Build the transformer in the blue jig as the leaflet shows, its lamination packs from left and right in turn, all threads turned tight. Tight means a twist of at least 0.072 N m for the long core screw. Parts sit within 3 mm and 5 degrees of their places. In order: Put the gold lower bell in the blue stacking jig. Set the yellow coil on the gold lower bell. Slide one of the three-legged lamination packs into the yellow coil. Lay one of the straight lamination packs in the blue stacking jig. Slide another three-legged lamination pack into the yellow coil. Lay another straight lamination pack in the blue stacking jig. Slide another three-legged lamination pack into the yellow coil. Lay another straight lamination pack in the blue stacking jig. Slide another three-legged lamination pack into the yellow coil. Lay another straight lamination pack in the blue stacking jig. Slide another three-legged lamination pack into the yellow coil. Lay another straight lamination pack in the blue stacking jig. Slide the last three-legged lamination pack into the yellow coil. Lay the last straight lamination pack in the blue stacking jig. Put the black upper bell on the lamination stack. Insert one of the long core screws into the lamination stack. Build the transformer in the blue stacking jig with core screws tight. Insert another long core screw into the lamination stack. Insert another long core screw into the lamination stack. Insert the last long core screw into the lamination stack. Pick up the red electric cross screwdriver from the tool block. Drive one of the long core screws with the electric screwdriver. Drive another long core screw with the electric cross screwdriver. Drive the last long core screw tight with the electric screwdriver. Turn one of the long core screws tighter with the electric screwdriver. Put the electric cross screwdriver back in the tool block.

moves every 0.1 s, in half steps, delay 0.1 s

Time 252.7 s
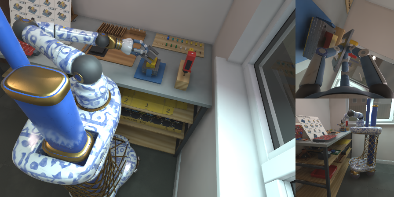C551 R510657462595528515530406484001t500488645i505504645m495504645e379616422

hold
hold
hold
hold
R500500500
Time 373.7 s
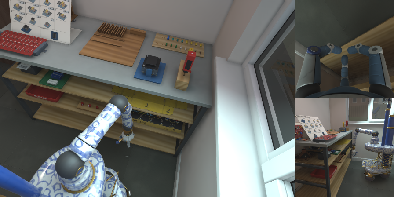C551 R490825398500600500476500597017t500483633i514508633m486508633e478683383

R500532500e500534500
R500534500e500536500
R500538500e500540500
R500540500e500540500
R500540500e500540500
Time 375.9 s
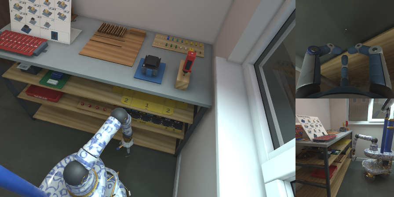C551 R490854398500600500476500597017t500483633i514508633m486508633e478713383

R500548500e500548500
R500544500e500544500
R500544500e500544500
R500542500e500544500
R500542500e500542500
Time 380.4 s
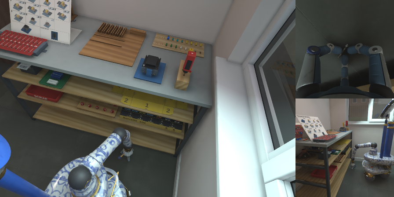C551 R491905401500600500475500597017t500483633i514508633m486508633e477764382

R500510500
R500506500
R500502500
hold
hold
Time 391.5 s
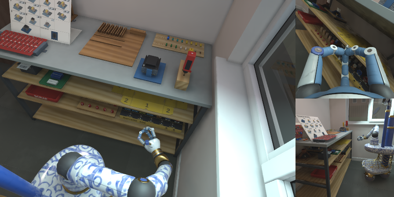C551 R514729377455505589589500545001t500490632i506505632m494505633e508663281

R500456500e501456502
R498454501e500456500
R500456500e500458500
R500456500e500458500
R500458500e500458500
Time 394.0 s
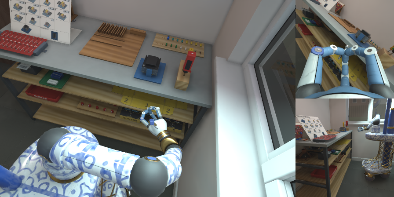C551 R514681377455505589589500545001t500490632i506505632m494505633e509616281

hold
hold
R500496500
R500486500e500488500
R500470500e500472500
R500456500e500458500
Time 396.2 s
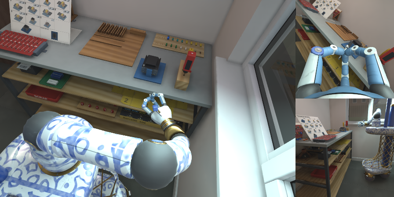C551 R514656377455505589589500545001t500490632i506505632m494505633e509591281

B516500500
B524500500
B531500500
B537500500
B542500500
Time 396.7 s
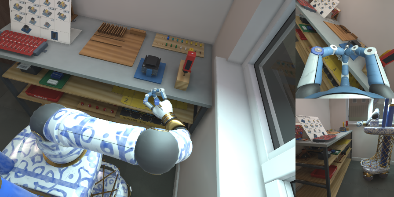C551 R516656386455505589589500545001t500490632i506505632m494505633e511591290

B547500500
B549500500
B551500500
B550500500
B549500500
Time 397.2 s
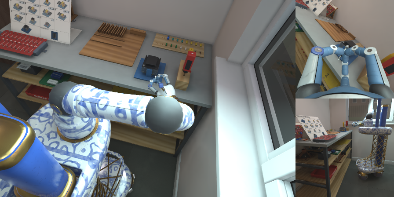C551 R522656412455505589589500545001t500490632i506505632m494505633e517591318

B548500500
B544500500
B539500500
B533500500
B526500500
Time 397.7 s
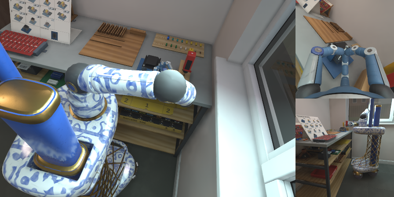C551 R527656434455505589589500545001t500490632i506505632m494505633e522591339

B519500500
B511500500
hold
hold
hold
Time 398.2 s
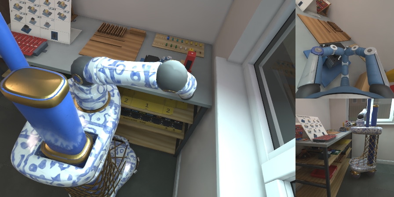C551 R529656441455505589589500545001t500490632i506505632m494505633e523591345

hold
hold
R495510511499500503500
R490520521
R489530527499500503500
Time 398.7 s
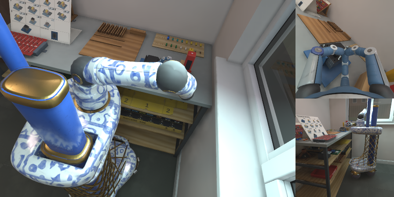C551 R528657442455504589589501545001t500490632i506505632m494505633e524593346

R488536525498500504500
R491532515
R497524507
R498512501
hold
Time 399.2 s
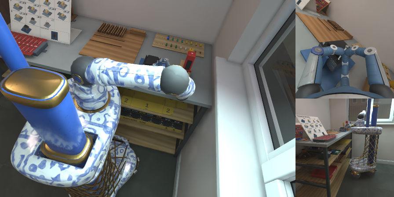C551 R526664446455504589589503545001t500490632i506505632m494505633e527598348

hold
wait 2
R500500500
R502502499
R501502497
R501502497
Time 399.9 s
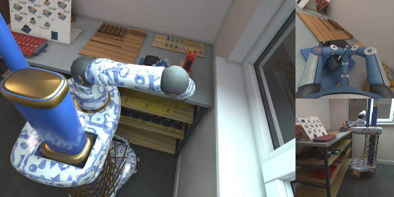C551 R526665446455504589589503545001t500490632i506505632m494505633e527599348

R502502499
R500502500
hold
R500500500
hold
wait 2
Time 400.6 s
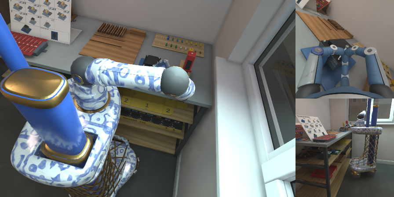C551 R526665446455504589589503545001t500490632i506505632m494505633e527599348

R498502501
R499502503
R499502503
R500502500
R500502500
R500504500
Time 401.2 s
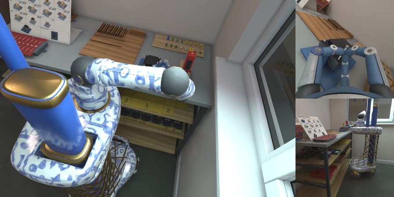C551 R526666446455504589589503545001t500490632i506505632m494505633e527600348

R500504500
R500504500
R500504500
R500504500
R500504500
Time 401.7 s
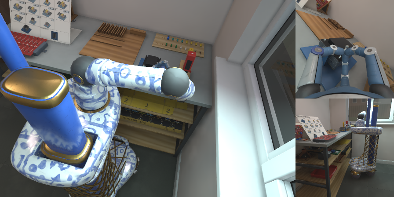C551 R526667446455504589589503545001t500490632i506505632m494505633e527600348

R500506500
hold
R500500500
hold
hold
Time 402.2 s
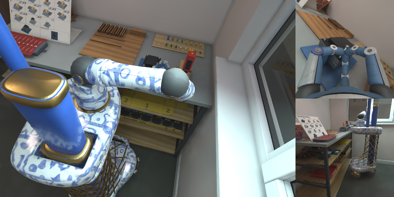C551 R526668446455504589589503545001t500490632i506505632m494505633e528601348

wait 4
R500498500
hold
R502498499
hold
R502500499
R500502500
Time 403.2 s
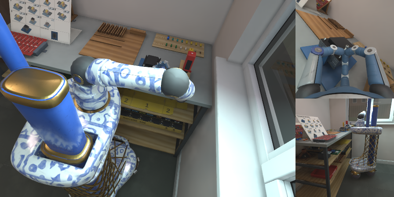C551 R526667446455504589589503545001t500490632i506505632m494505633e528601348

hold
R500504500
hold
R500502500
hold
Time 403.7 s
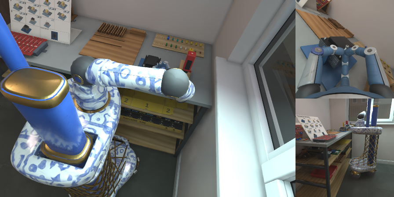C551 R526668446455504589589503545001t500490632i506505632m494505633e528601348

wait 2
Rt500502499i498497497m503497497
Rt500497500i504501499m497501499
Rt500492501i509504500m491504500
R498500501t500491501i510505500m490505500
hold
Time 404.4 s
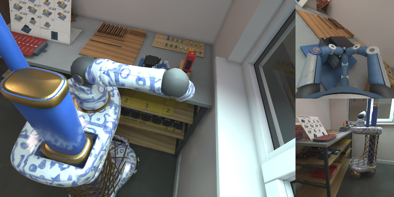C551 R526668446455504589589503545011t500485633i511507632m489507632e528601348

hold
R500500500m496501501
hold
Rm497500501
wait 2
R501486494m497499501
R505470489
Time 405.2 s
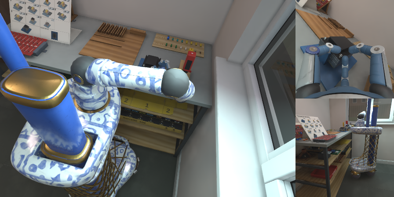C551 R526667446455504589589503545023t500481633i517510632m483510632e527600348

R507456486494504502500m499500501
R507452486483510504500m501500500
R502452489470518505500
R500458493458526506500
R501458494449532507500
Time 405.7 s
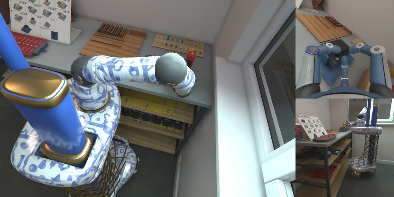C551 R528657443466521592594513532023t500481633i517510632m483509633e518579347

R500456493443534509500
R499454496441534508500m501500500
R499454498441534508500
R499454498442534510500
R501454497442534510500
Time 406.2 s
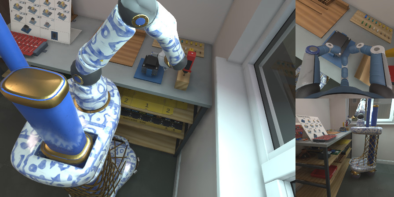C551 R529648441488561578596526495022t500481633i517510632m483509633e495550361

R501454497441534508500
R502454499441534508500
R502454499439536509500
R503458501441536508500
R504460499441536508500
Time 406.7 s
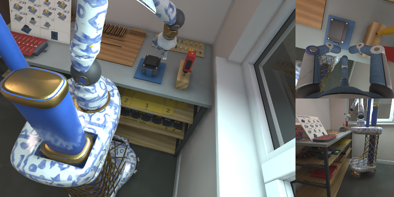C551 R529636439501594534584518449022t500481633i517510632m484509633e468538380

R506464498445534507500
R505472497456526505500
R503480498469518504500
R502490499482510502500
hold
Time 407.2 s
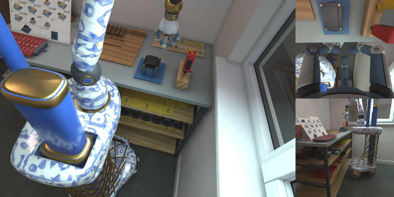C551 R530629438501600501571500430022t500481633i517510632m484509633e473540385

hold
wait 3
R499502498
hold
hold
hold
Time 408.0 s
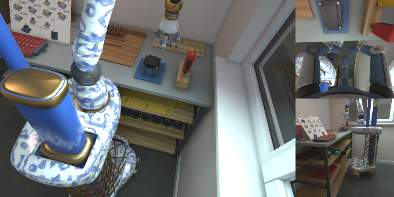C551 R530629438500600500571500430022t500481633i517510632m484509633e474540385

Rt500496502i503502503m497502502
Rt500475510i521512512m479512511
Rt500443510i551529512m449530511
Rt500429498i564537499m436537499
Rt500437483i554531486m445532486
Ri534519482m466520483
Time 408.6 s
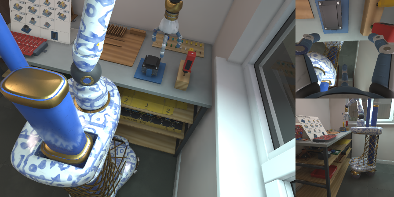C551 R530629438500600500571500430142t500415641i572542644m428541644e474540385

Ri516509488m484509488
hold
hold
Rt500506507i488493510m511494509
Rt500519515i485492512m513492511
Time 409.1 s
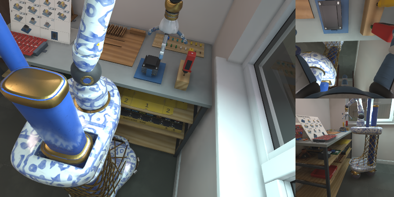C551 R530629438500600500571500430142t500391627i595555629m406554630e474540385

Rt500519514i485492511m515491511
Rt500520512i484491509m516491509
Rt500516508i484491508m516491508
Ri484490507m517491507
Rt500506503i483490506m517490506
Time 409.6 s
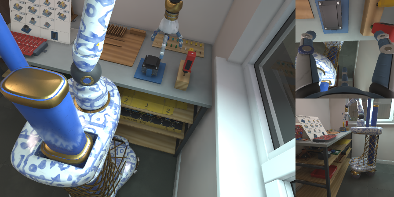C551 R530629438500600500571500430142t500421647i568539647m432539646e474540385

Rt500505502i485491504m516491504
Rt500505501i488494502m512493502
Rt500505501i492495500m509495500
Rt500506501i494496500m507496500
Rt500507501i494497499m506496499
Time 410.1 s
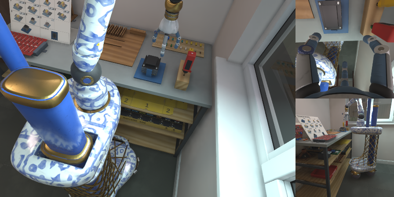C551 R530629438500600500571500430110t500428650i551529650m450529650e474540385

R500498500t500498498i509505497m492505497
R509486499t500500497i506503497m495503497
R522474497t500505497i500500498m501500498
R554472495t500513498i494497498m507496498e538512499
R587476493t500515499i492496499m509495499
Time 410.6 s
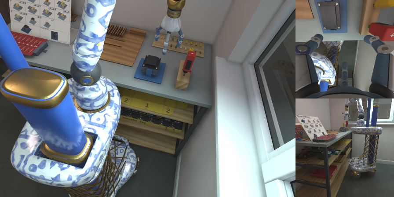C551 R535625437500600500571500430103t500437647i551529647m451528647e477541385

R613484490t500512500i491495500m510494500
R620494490i490494500m505497500
R607512492t500505500i496497500m504497500
R588526492t500505500i496498500m504498500
R554536495i497498500m503498500
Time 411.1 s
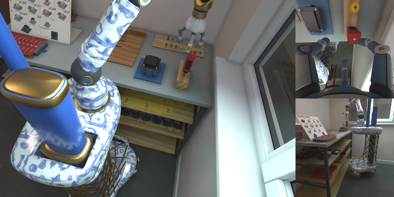C551 R563625435499600500571500430079t500451647i541523647m460523646e497552389

R525538498t500505500
R506524501t500502500i497498500m503498500
R501510502t500509498i489494498m511493498
Rt500503500i497498500m503498500
Rt500501500i502501500m497502500
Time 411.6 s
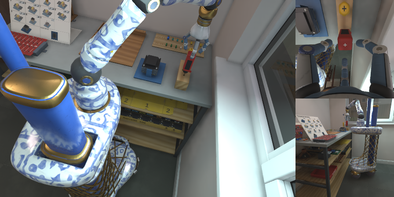C551 R566631435500600500571500430060t500459646i533519646m468518646e500554389

R498502501t500497501m494504501
R501514502501500502500
R501532502499498503500t500499500e515512497
R501560502i501501500e521516498
R501580502
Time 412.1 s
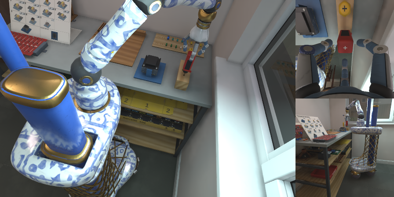C551 R566636435499600500572501431070t500457647i537521646m463522647e501555389

R501584502
R500578500
R500560500
R500540500
R500520500
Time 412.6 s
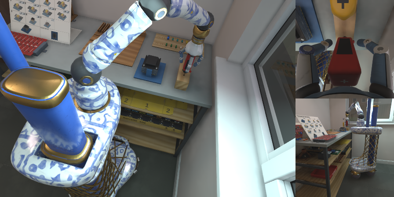C551 R566655435499600500572501431071t500457647i538522646m463522647e506560391

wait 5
R500498500
hold
hold
hold
Rt500506500i495497500m505497500
Rt500511500i491495500m510494500
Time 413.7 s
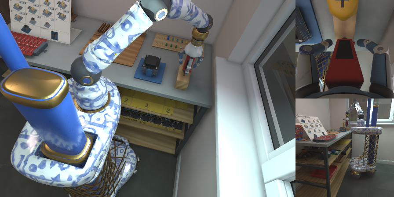C551 R566656435499600500572501431071t500457647i538522646m463522647e507561391

Rt500512500i490494500m510494500
Rt500512500i490494500m510494500
Rt500512500i490494500m510494500
Rt500502499i498499500m505497500
Rt500510495i488492494m510494495
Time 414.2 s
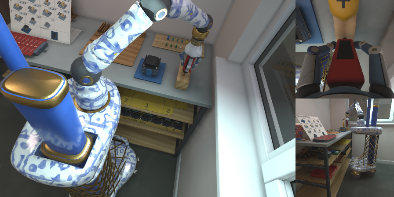C551 R566656435499600500572501431042t500470648i527517648m478513647e507561391

Rt500520490i476483486m520488487
Rt500528487i469479480m526485482
Rm524487484
Rt500526488i471478482m523487486
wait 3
Ri472477481m523488486
R499496498
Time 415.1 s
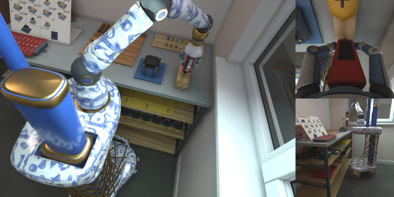C551 R566656435499600500572501431037t500472646i524517646m482510644e507561391

hold
hold
Ri472476481
hold
R499494498
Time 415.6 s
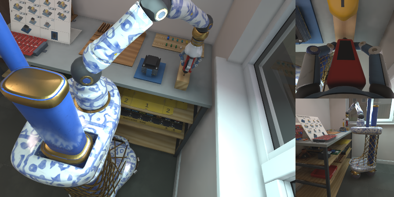C551 R566656435499600500572501431037t500472646i525516646m482511644e507561391

R499480498
R499462498
R500438500
R500420500i472475481m522489487
R493428500e482482490
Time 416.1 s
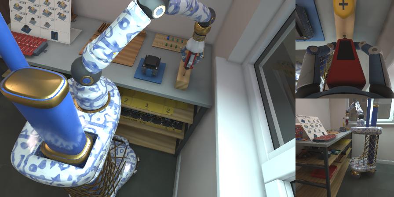C551 R566645435499600500572501431037t500472646i525516646m482511644e504557390

R482446502
R456468505
R428480511
R398486517502500499500
R381486519t500526487i472475480m520488488
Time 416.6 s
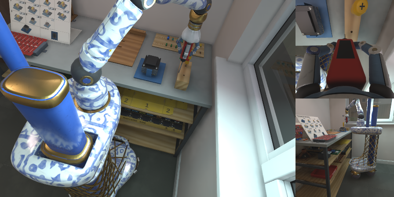C551 R552637437500600500572500431037t500471646i526516646m483511644e492549388

R376486519
R387486517501500502500
R412488512
R441490508
R470494505i471475480m520489489
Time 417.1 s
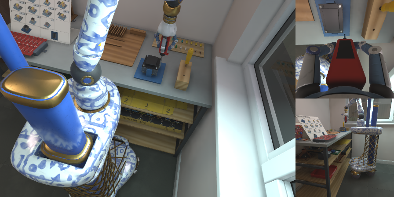C551 R528634441500600501572501431037t500471646i526516646m483511644e476541387

hold
R500498500
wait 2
Rt500527487i472474479m519489489
R501498502
hold
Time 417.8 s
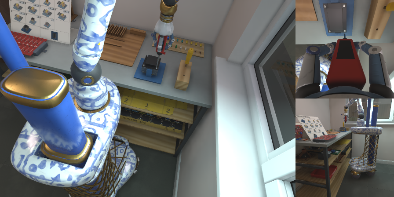C551 R526634441499600501572501431037t500471646i526515646m483511644e474540387

hold
Ri472474480m518490490
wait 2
R500506507502500499500
R499514513502500496500
R498516511
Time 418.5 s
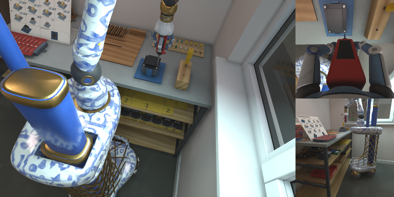C551 R526635442500600501572501431037t500471646i526515646m483511644e474541387

R498512504e509502496
R500510500t500526487i472474479m517490491
R502510499
R500506500
R500506500
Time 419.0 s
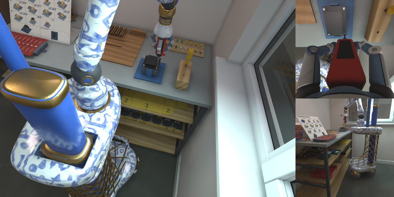C551 R526639443501600502572501431037t500471646i526515646m483511644e477541387

R500506500
R500508500
Rm516490492
hold
R500508500
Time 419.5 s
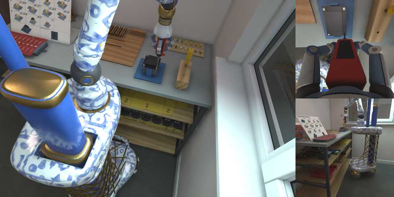C551 R526639443501600502572501431037t500471646i526515646m483511644e477541387

hold
Rm515491493
hold
hold
hold
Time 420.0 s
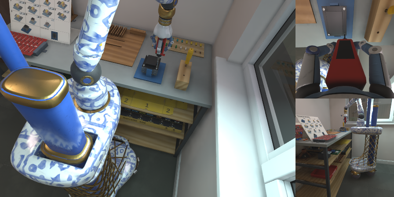C551 R526639443501600502572501431037t500471646i526515645m483511644e477541387

hold
hold
hold
Ri472473479m514491494
hold
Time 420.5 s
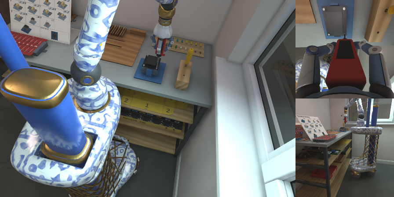C551 R526639443501600502572500431037t500471646i526515645m483511644e477541387

hold
hold
hold
hold
hold
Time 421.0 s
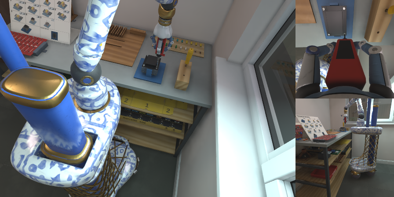C551 R526639443501600502572500431037t500471646i526515646m483511644e477541387

Rm513491494
hold
hold
hold
hold
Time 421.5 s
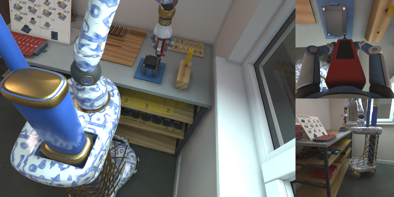C551 R526639443501600502572500431037t500471646i526515646m483511644e477541387

hold
Rt501527487i472473478m512492494
hold
hold
hold
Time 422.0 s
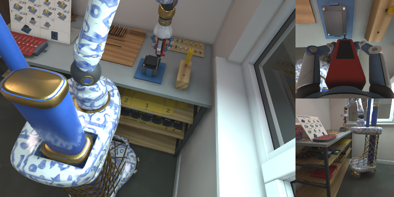C551 R526639443501600502572500431037t500471646i526515645m483511644e477541387

hold
hold
Rt501527487m511492495
hold
hold
